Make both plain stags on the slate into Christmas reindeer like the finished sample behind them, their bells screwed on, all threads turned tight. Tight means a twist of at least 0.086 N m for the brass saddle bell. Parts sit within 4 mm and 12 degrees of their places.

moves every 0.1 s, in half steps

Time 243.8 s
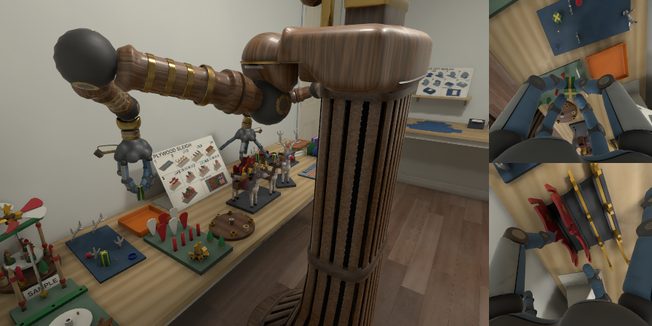C522 R498651681489599508477505403086t500447679i646500657m500552679r354500657e605550661 L403614497500600500405500531029t500524678i525500679m500475678r475500679e422504402

L587498566500526500500
L587498566500528500500
L586498569501528497500e465508573
L585498567501528497500e466506581
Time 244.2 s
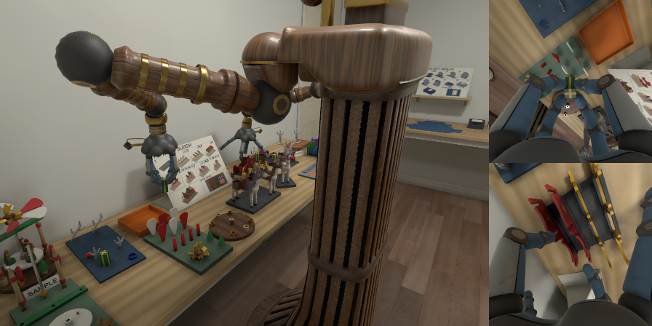C522 R498651681489599508477505403086t500447679i646500657m500552679r354500657e605550661 L419614510500600500412500548029t500524678i525500679m500475678r475500679e415504416

L584498565502528499500e469510586
L584500565502526499500e470512590
L587500566502526499500e473514600
L587498566499528498500e476514607
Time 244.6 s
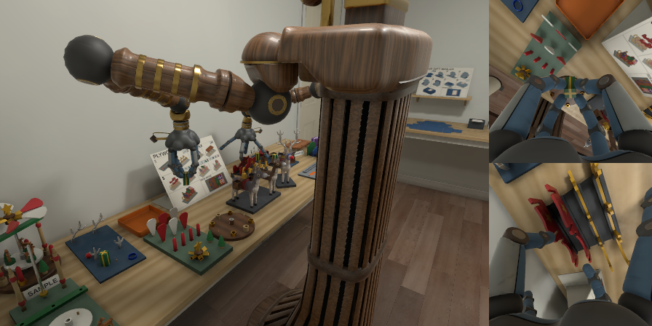C522 R498651681489599508477505403086t500447679i646500657m500552679r354500657e605550661 L440614528500600500426500567029t500524678i525500679m500475678r475500679e409506436

L584498565499528498500e481516609
L584498565502528499500e489512608
L584498565502528499500e495512612
L584498565502526499500e501516614
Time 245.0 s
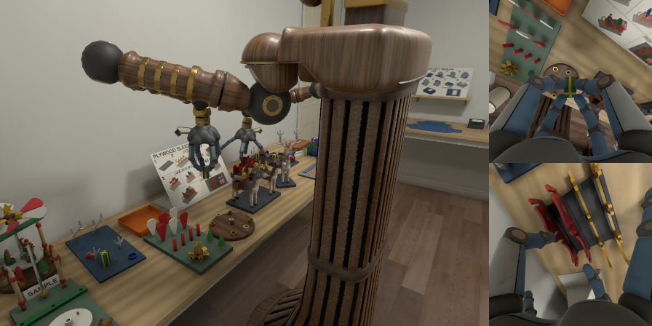C522 R498651681489599508477505403086t500447679i646500657m500552679r354500657e605550661 L459614543500600500442500582029t500524678i525500679m500475678r475500679e406507461

L584498565502526499500e509518617
L584498565502528499500e514518614
L584498565501528497500e522518613
L584500565501528497500e527518609
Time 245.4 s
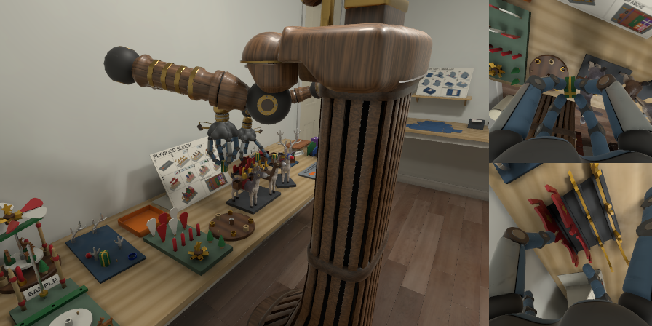C522 R498651681489599508477505403086t500447679i646500657m500552679r354500657e605550661 L475614556500600500458500591029t500524678i525500679m500475678r475500679e409510487

L584500565502526499500e537518611
L584498565502526499500e540518605
L582502562502526499500e544520599
L573520555502524499500e545532590
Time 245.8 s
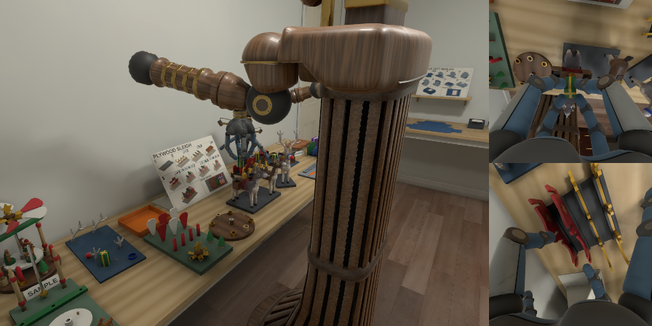C522 R498651681489599508477505403086t500447679i646500657m500552679r354500657e605550661 L496614573501600499480501598029t500524678i525500679m500475678r475500679e419514511

L560540545502520499500e537540573
L533548525502512499500e522542545
L511544506e509534520
L501528497
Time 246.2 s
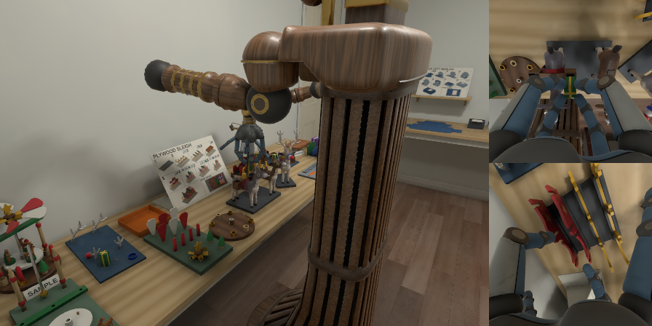C522 R498651681489599508477505403086t500447679i646500657m500552679r354500657e605550661 L505624581501600499490501599029t500524678i525500679m500475678r475500679e424521522

L500510496
hold
hold
hold
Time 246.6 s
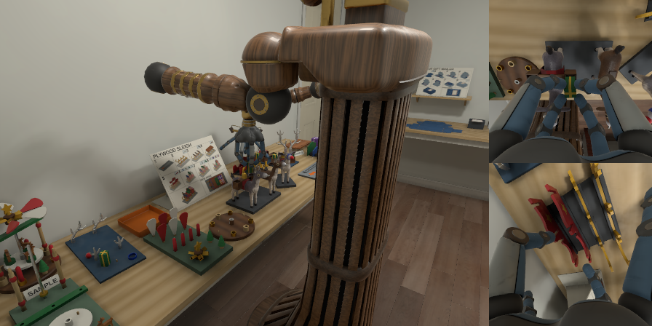C522 R498651681489599508477505403086t500447679i646500657m500552679r354500657e605550661 L505625580501600500490500599029t500524678i525500679m500475678r475500679e424522522

hold
hold
hold
L498500496
L498500495
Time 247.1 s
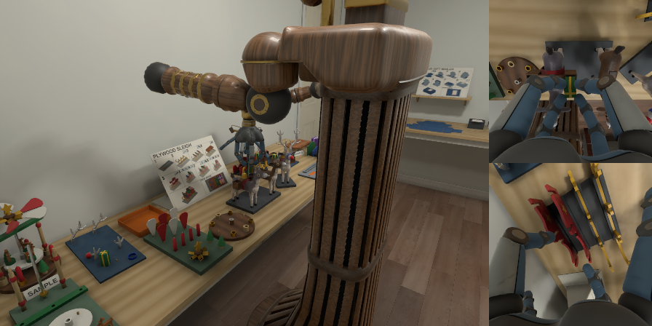C522 R498651681489599508477505403086t500447679i646500657m500552679r354500657e605550661 L505625580501600500490500599029t500524678i525500679m500475678r475500679e424522522

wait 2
L501498497
Lt500496499i493501497m501507497
L501500497500504500500
L504500498500506500500
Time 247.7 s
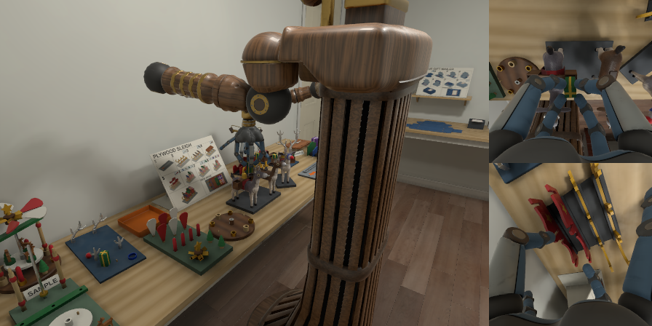C522 R498651681489599508477505403086t500447679i646500657m500552679r354500657e605550661 L505626580501600500491500600029t500524679i525500679m501475678r475500679e424522522

L505502498502506499500
L503504497
L500506496
L500506496
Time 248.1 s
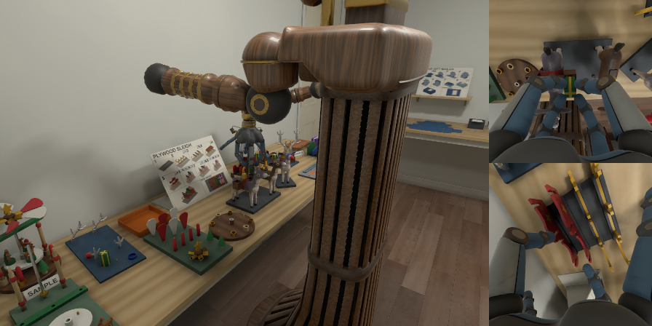C522 R498651681489599508477505403086t500447679i646500657m500552679r354500657e605550661 L505627580501600500494500600029t500524679i525500679m501475678r476500679e424523522

L501508497
L501510497
L501508497
L501508497
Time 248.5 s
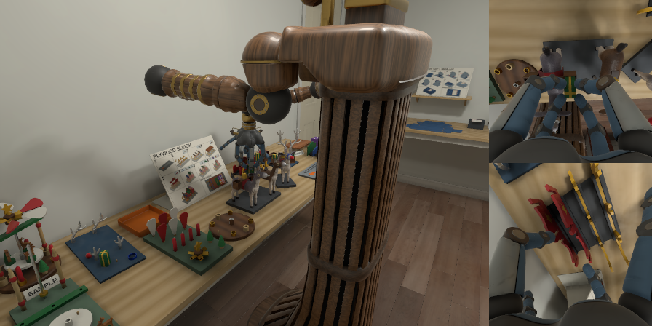C522 R498651681489599508477505403086t500447679i646500657m500552679r354500657e605550661 L505629580501600500494500600029t500524679i525500679m501475678r476500679e424525523

L501508497
L501508497
L501508497
L500510496
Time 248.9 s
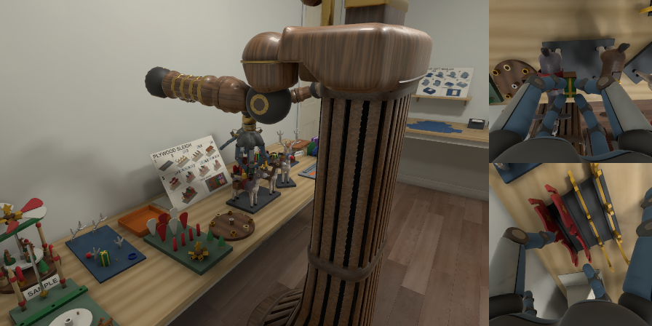C522 R498651681489599508477505403086t500447679i646500657m500552679r354500657e605550661 L505631580501600500494500600029t500524679i525500679m501475678r476500679e424526523

L500510496
L501508497e504502505
L501508497
L501508497
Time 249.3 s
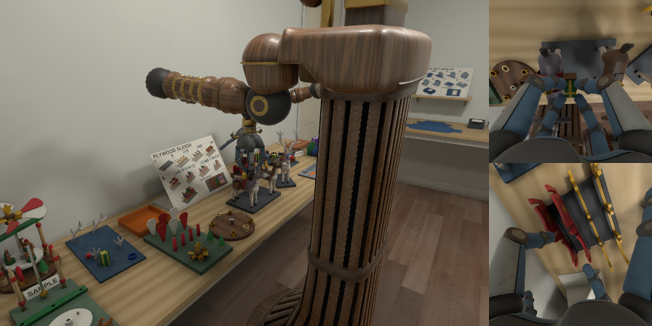C522 R498651681489599508477505403086t500447679i646500657m500552679r354500657e605551661 L505633580501600500494500600029t500524679i525500679m501475678r476500679e425527523

L501508497
L501508497
L501506497
L501504497
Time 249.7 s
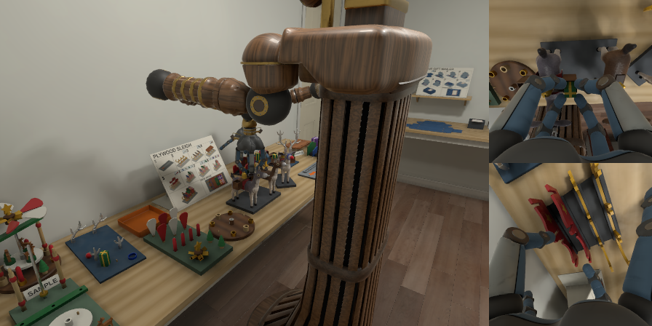C522 R498651681489599508477505403086t500447679i646500657m500552679r354500657e605550661 L505635580501600500494500600029t500524679i525500679m501475678r476500679e425529524

hold
L498500496
hold
hold
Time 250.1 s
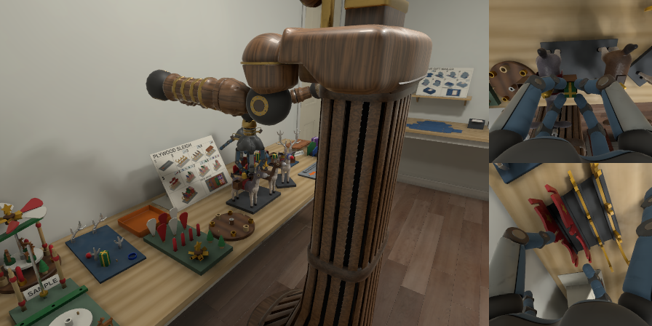C522 R498651681489599508477505403086t500447679i646500657m500552679r354500657e605550661 L505636580501600500494500600029t500524679i525500679m501475678r476500679e425529524

L501498497t500495498i493499497m499507497r507500497
hold
hold
L501498497
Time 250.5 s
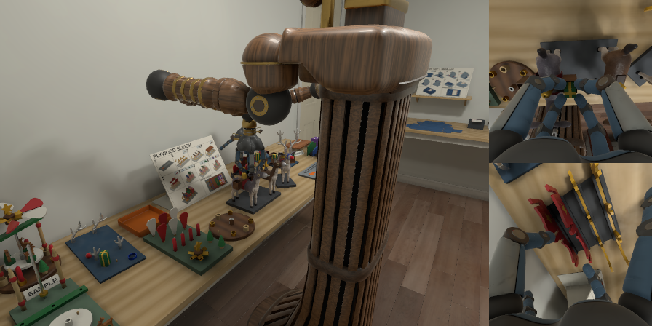C522 R498651681489599508477505403086t500447679i646500657m500552679r354500657e605550661 L505636580501600500494500600029t500524679i525499679m500475678r475500679e425529524

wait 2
Lt500496498i494501497m500506497r506500497
Lt500498499i497500499m500503499r503500499
Lt500501500i501500500m500499500r499500500
Lt500501500
Lt500502500i502500500m500498500r498500500
Lt500502500i502500500m500498500r498500500
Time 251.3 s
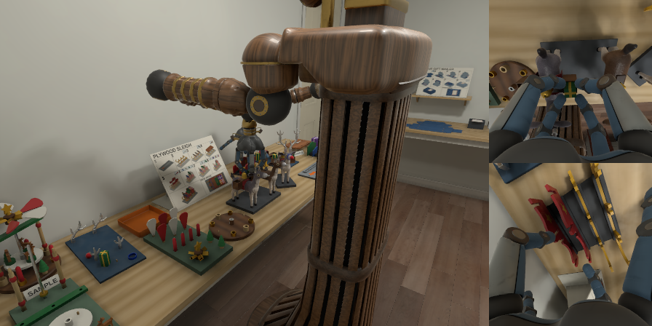C522 R498651681489599508477505403086t500447679i646500657m500552679r354500657e605550661 L505636580501600500494500600033t500526679i526500679m500473679r474500679e425529524

Lt500504500i504500500m500496500r496500500
Lt500506500i505500500m500495500r495500500
Lt500504500m500497500
Lm500498500
hold
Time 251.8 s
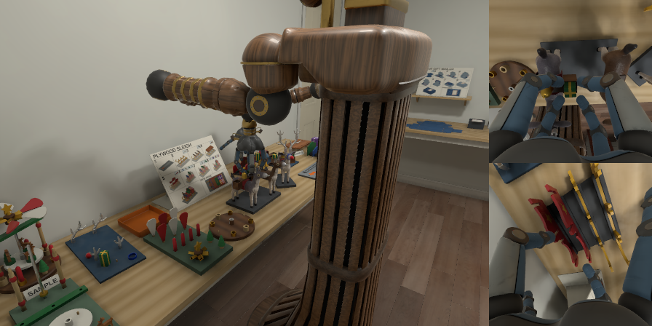C522 R498651681489599508477505403086t500447679i646500657m500552679r354500657e605550661 L505636580501600500494500600043t500531679i532500679m500468679r468500679e425529524

hold
L501498497
L498480496500498500500
L495458494
L476450476500488500500e482464469
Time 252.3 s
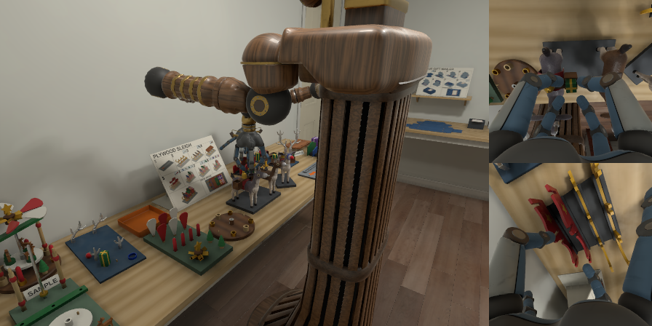C522 R498651681489599508477505403086t500447679i646500657m500552679r354500657e605550661 L504630579501600500492500600043t500531679i532500679m500468679r468500679e424526522

L451454454500476500500e464462439
L430470437500466500500e454472418
L420488429500462500500e449484402
L417496428498460501500e451490397
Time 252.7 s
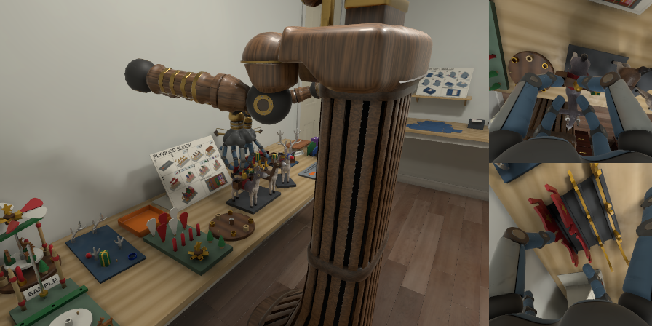C522 R498651681489599508477505403086t500447679i646500657m500552679r354500657e605550661 L488625566501600501466499594043t500531679i532500679m500468679r468500679e414519505

L417500428498460501500e460490397
L418500429498460501500e464486391
L417498428498460501500e472486390
L419498427498462501500e477488385
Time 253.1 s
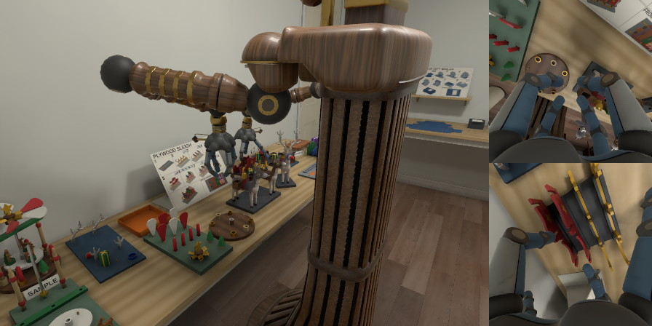C522 R498651681489599508477505403086t500447679i646500657m500552679r354500657e605550661 L470624550501600501439500579043t500531679i532500679m500468679r468500679e406516480

L419500427498462501500e483488385
L417500428498460501500e493488387
L417498428498460501500e500486388
L419498427500460500500e507486389
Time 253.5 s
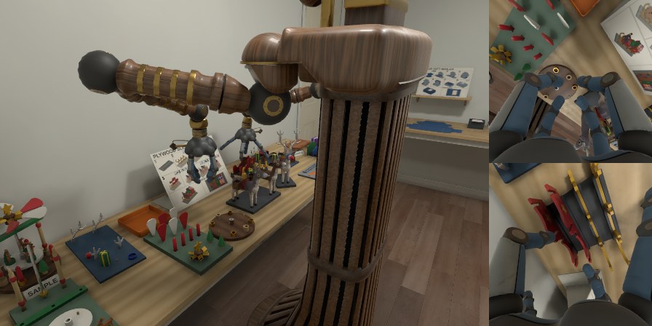C522 R498651681489599508477505403086t500447679i646500657m500552679r354500657e605551661 L452624535501600500418501557043t500531679i532500679m500468679r468500679e405513453

L417498428501460502500e513488391
L417500428499460503500e518490402
L417500428498462501500e522490407
L417500428498462501500e525490410
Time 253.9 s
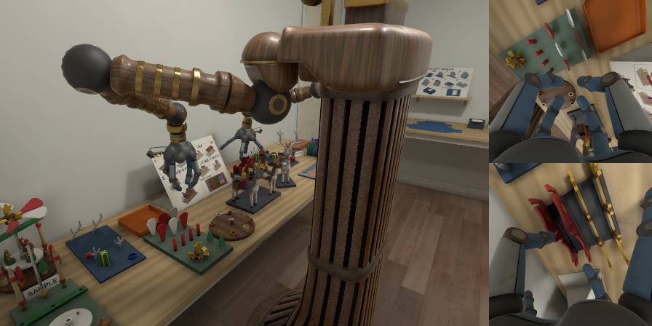C522 R498651681489599508477505403086t500447679i646500657m500552679r354500657e605550661 L433624519501600501404501529043t500531679i532500679m500468679r468500679e409510429

L419500427498460501500e528494415
L420498429498460501500e529492423
L418498429501460502500e532492429
L418498429499460503500e529496439
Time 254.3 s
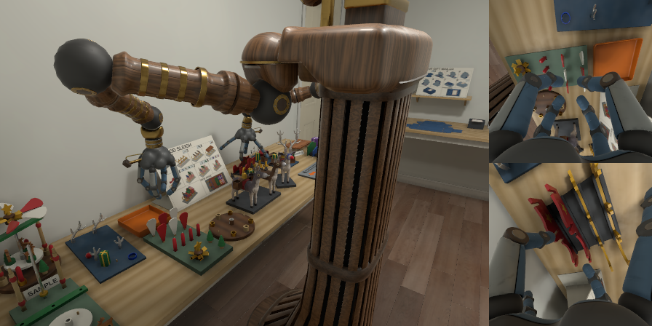C522 R498651681489599508477505403086t500447679i646500657m500552679r354500657e605550661 L414624503500600501400500498043t500531679i532500679m500468679r468500679e416508410

L417498428498460501500e527498448
L418500429498460501500e525500454
L418500429499460503500e523504459
L420498429499462503500e522500466
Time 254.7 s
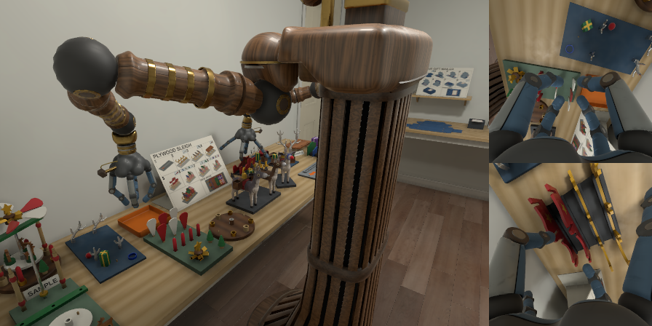C522 R498651681489599508477505403086t500447679i646500657m500552679r354500657e605550661 L396624487500600500405500468043t500531679i532500679m500468679r468500679e423508398

L420498429500462500500e518502472
L418504429500460500500e512512477
L421514430499460503500e506520484
L432540441499468503500e497534493
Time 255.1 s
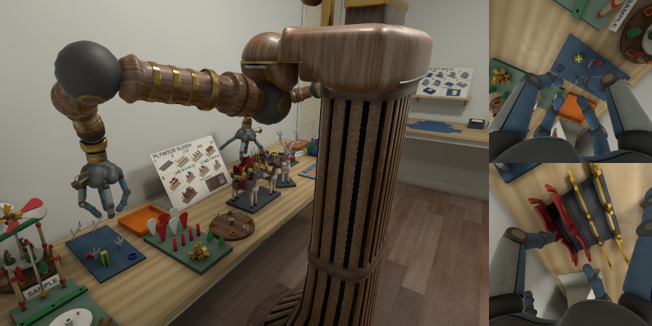C522 R498651681489599508477505403086t500447679i646500657m500552679r354500657e605550661 L378627472500600500419500442043t500531679i532500679m500468679r468500679e427510392

L446568454499474503500e488552499
L468588473499484503500e480562509
L489594490498494501500e478566514
L501582497e480556518
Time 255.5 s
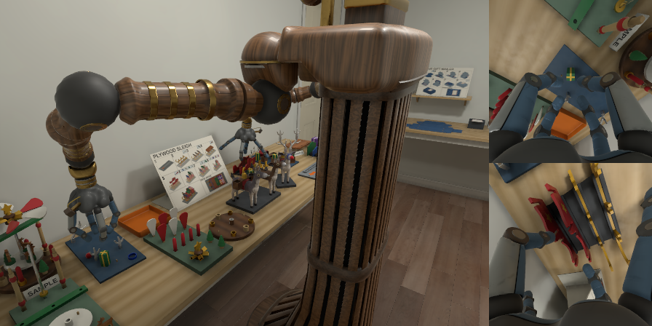C522 R498651681489599508477505403086t500447679i646500657m500552679r354500657e605550661 L371646466501600500425501433043t500531679i532500679m500468679r468500679e424523392

L505564502e485542515
L505536502
L503512503
L502500499501500502500
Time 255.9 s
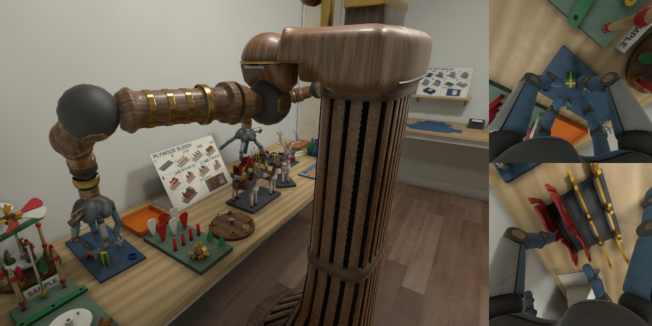C522 R498651681489599508477505403086t500447679i646500657m500552679r354500657e605550661 L371653466500600500425500434043t500531679i532500679m500468679r468500679e423528393

hold
hold
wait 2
L503498501
L505498502
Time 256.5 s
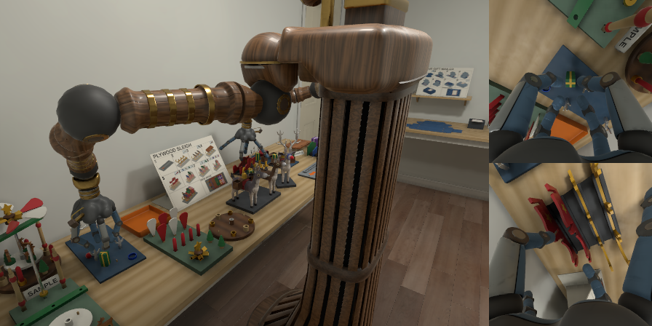C522 R498651681489599508477505403086t500447679i646500657m500552679r354500657e605550661 L371653467500600500425500434043t500531679i532500679m500468679r468500679e423529393

hold
hold
L500512500
L501528502
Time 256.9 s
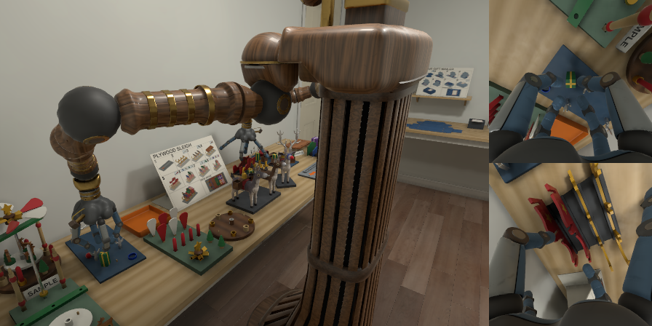C522 R498651681489599508477505403086t500447679i646500657m500552679r354500657e605550661 L372655467500600500425500434043t500531679i532500679m500468679r468500679e423529393

L503536501
L502534499
L502526499e492518510
L503518501e492508512
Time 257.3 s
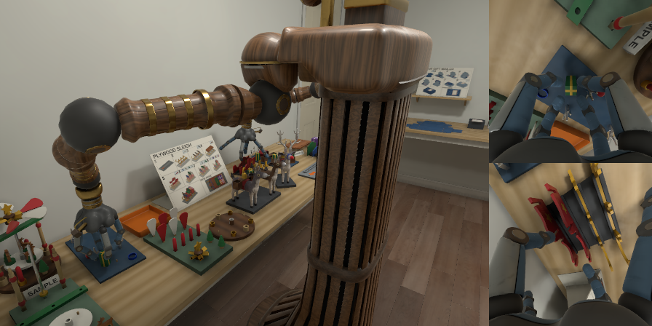C522 R498651681489599508477505403086t500447679i646500657m500552679r354500657e605550661 L372663467500600500425500434043t500531679i532500679m500468679r468500679e422535394

L502508499e496508506
L502502499e494506507
L502500499e495504509
Le495504502
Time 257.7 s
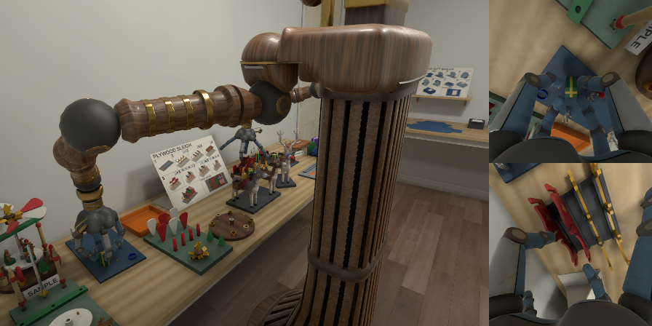C522 R498651681489599508477505403086t500447679i646500657m500552679r354500657e605550661 L372664467500600500425500434043t500531679i532500679m500468679r468500679e421535395

hold
hold
Lt500496500i497500500m500502500r503500500
Lt500494500i495500500m500505500r506500500
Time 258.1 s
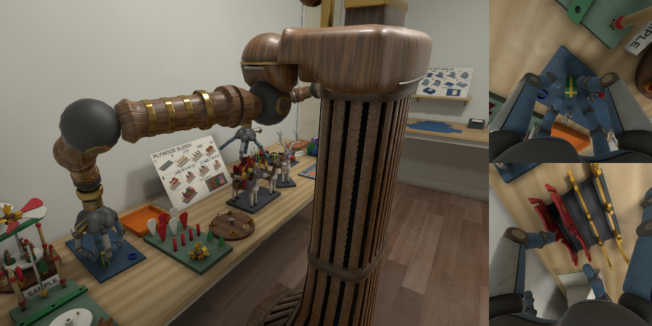C522 R498651681489599508477505403086t500447679i646500657m500552679r354500657e605550661 L372664467500600500425500434041t500529679i531500679m500469679r469500679e421535395

Lt500494500
Lt500494500i495500500m500505500r506500500
Lt500494500i495500500m500505500r506500500
Lt500499500i495500500m500502500r506500500
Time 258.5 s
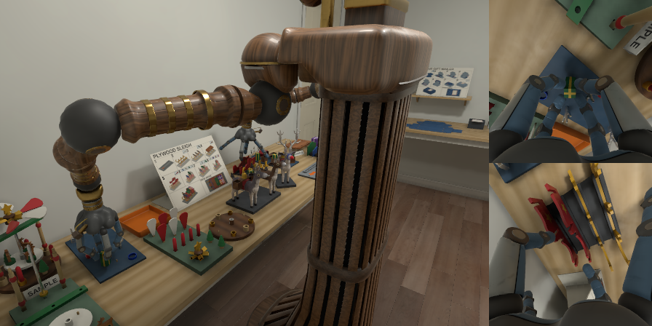C522 R498651681489599508477505403086t500447679i646500657m500552679r354500657e605551661 L372664467500600500425500434031t500524680i526500680m500473680r475500680e421535395

Lt500497499i498500499m500502499r503500499
Lt500494497i494500497m500507497r507500496
L502496499t500492496i492500495m500509495r509499494
L502474499m500509496r509500495
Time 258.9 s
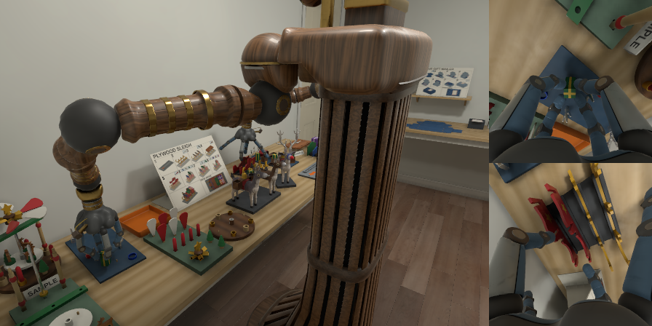C522 R498651681489599508477505403086t500447679i646500657m500552679r354500657e605551661 L372663467500600500425500434029t500523679i525499679m500474679r476500679e421535395

L502450499t500494497r508500496
L508426503e505454496
L515412509500502500500e505444498
L530412524500504500500e506442499
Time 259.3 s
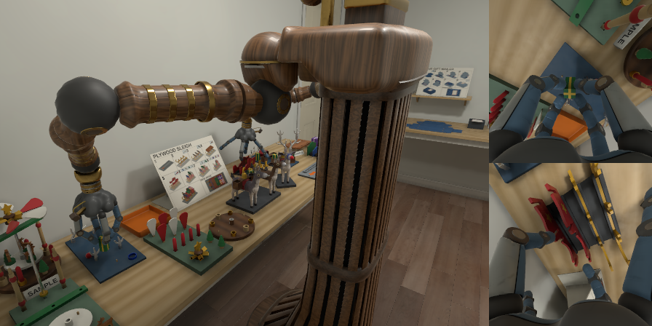C522 R498651681489599508477505403086t500447679i646500657m500552679r354500657e605550661 L374646468499600500425499434029t500523679i525499679m500474679r476500679e423525393

L549424537500508500500e504450505
L565446552499510498500e496462515
L575468560499512498500e487474525
L581482564499512498500e481488531
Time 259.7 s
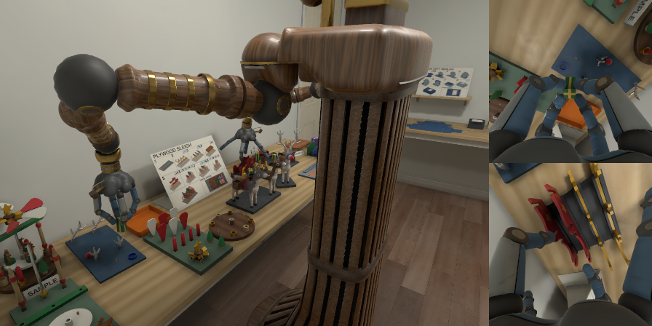C522 R498651681489599508477505403086t500447679i646500657m500552679r354500657e605550661 L388636480499600499420499440029t500523679i525499679m500474679r476500679e424515395

L583488563501512497500e480492533
L583490563502512499500e477494541
L583490563502512499500e475496546
L581488564500514500500
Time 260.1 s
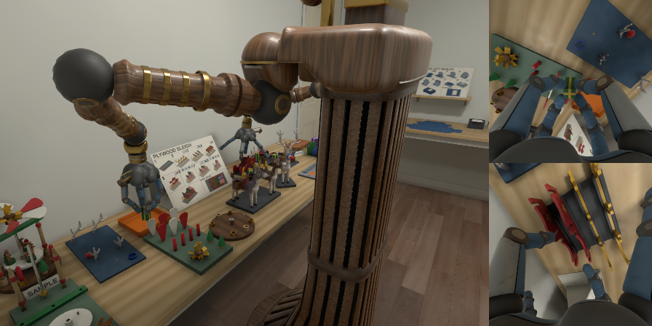C522 R498651681489599508477505403086t500447679i646500657m500552679r354500657e605550661 L406634495499600500415499448029t500523679i525499679m500474679r476500679e419513403

L581488564499514498500
L581488564501512497500
L583490563501512497500e470506564
L583490563502512499500e470504575
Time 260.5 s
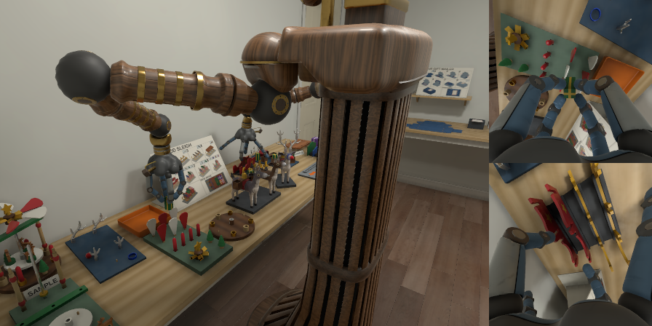C522 R498651681489599508477505403086t500447679i646500657m500552679r354500657e605550661 L424632509500600500410500457029t500523679i525499679m500474679r476500679e413514415

L581488564500512500500e470508579
L583488563499512498500e471514587
L582490562501514497500e476514592
L581490562502512499500e478514593
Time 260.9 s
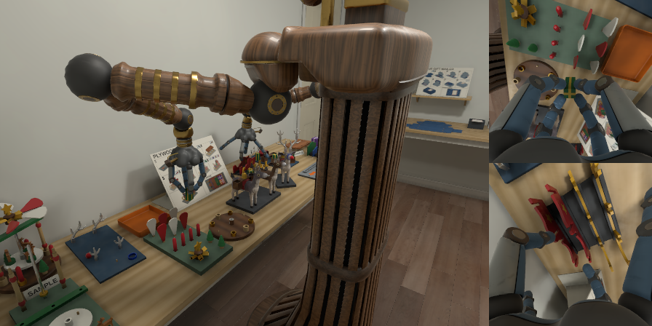C522 R498651681489599508477505403086t500447679i646500657m500552679r354500657e605550661 L442629524500600499406500466029t500523679i525499679m500474679r476500679e407515434

L582490562500512500500e481516600
L582490562502512499500e488516606
L581490562502512499500e493514606
L581488562501514497500e502516611
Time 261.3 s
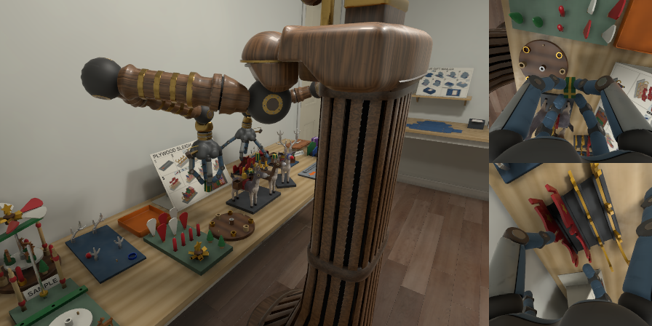C522 R498651681489599508477505403086t500447679i646500657m500552679r354500657e605550661 L460627538500600500403500475029t500523679i525499679m500474679r476500679e404517457

L583490563501514497500e506516611
L581490562500512500500
L580488561500512500500
L576490558502512499500
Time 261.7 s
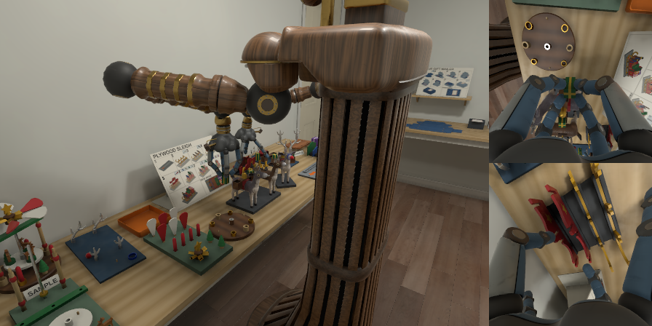C522 R498651681489599508477505403086t500447679i646500657m500552679r354500657e605550661 L476625551500600499401500483029t500523679i525499679m500474679r476500679e406520483

L569492552502510499500e525510590
L555500539501508497500e522508569
L535506524502506499500
L518506510
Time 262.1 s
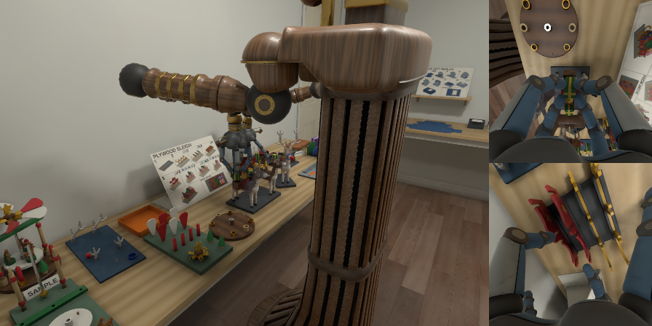C522 R498651681489599508477505403086t500447679i646500657m500552679r354500657e605550661 L488625561500600499401500489029t500523679i525499679m500474679r476500679e411522499

hold
hold
hold
hold
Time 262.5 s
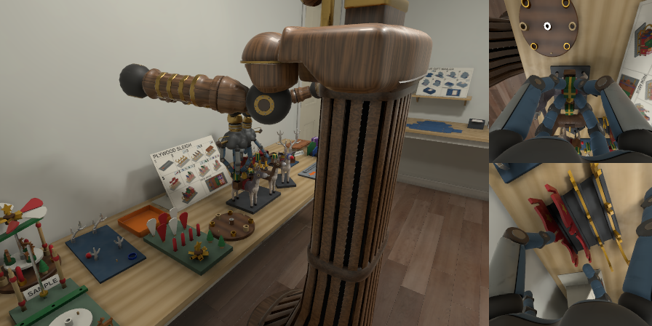C522 R498651681489599508477505403086t500447679i646500657m500552679r354500657e605550661 L489626561500600500401500490029t500523679i525499679m500474679r476500679e412523499

hold
hold
L498500496i493500497m499509496
hold
L500500496
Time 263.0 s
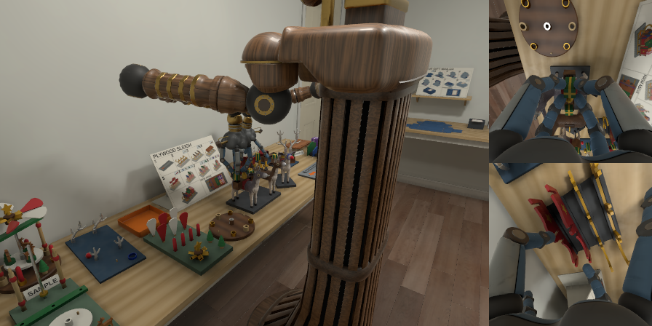C522 R498651681489599508477505403086t500447679i646500657m500552679r354500657e605550661 L489626561500600500401500489029t500523679i525499679m500474679r476500679e411523499

hold
hold
hold
L501500497497502497500
L503502497496502495500
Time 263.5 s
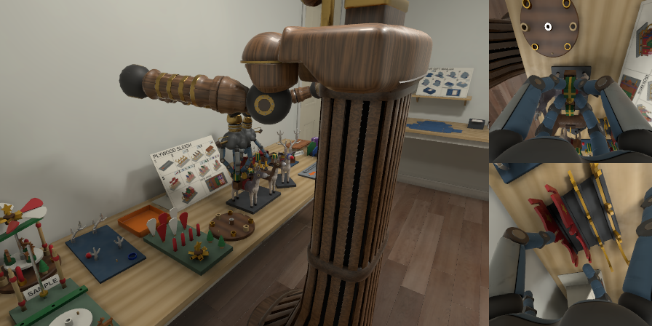C522 R498651681489599508477505403086t500447679i646500657m500552679r354500657e605550661 L489626561501600499400501490029t500523679i525499679m500474679r476500679e411523499

L504504498497500497500
L501504497
L501506497
L500508496
